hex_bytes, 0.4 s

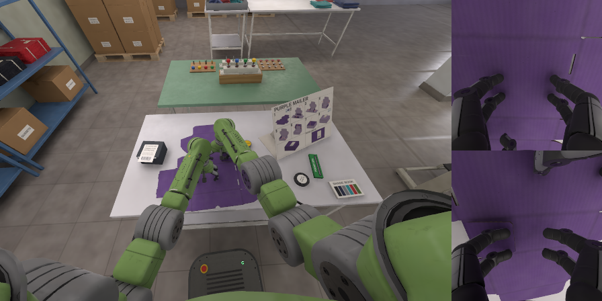R -48 754 527, -17 98 8, -98 -16 -14, 47, tips 19 -32 133, 18 32 130, -18 32 131, -18 -32 130. L -103 759 400, 0 100 2, -99 0 -13, 76, tips 19 46 147, 18 -46 146, -18 -46 147, -18 46 146. Base. Head -7 53. Camera 777, 0 80 60, 100 0 0

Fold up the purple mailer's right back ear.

80F6E85B98848688049C77FB7F37FC8008008008008008008008008008027FC8148008008005B0800800800800800800800800800800800800800800800800800
